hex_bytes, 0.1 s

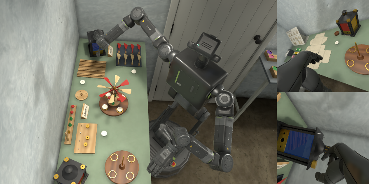R -138 1324 1432, 40 55 73, -87 -2 49, 22, tips 15 21 124, 15 72 126, 7 43 70, -10 40 61, -22 40 56. L 222 1235 433, 0 100 0, 74 0 67, 96, tips 15 12 123, 21 -106 124, 4 -106 125, -13 -107 122, -28 -104 102. Base. Camera 1521, 8 81 57, 99 -10 0

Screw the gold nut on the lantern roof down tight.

7E08097F77F78AC7EFC548008008008008008008007F97E68008008007FF7FF814800800800800800800000800800800800800800800800800800800800800800800800800800
